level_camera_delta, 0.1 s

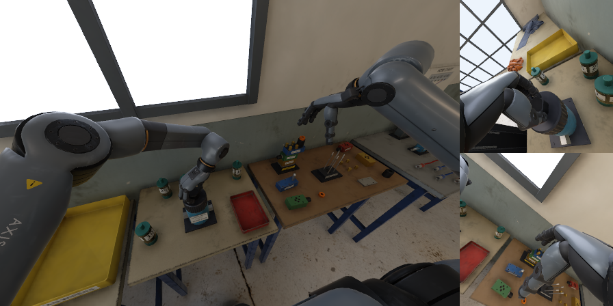R 270 257 416, 0 100 0, -30 0 96, 96, tips 17 -13 122, 29 106 123, 6 107 125, -18 107 121. L -142 505 357, -1 100 1, 83 0 56, 31, tips 19 -23 123, 26 -69 125, 6 -70 125, -14 -63 121. Base. Camera 686, 0 65 76, 100 0 0

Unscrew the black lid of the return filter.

R501499498 L499500496500443499485t505458482i498527490m500515495r500500500 B500500500
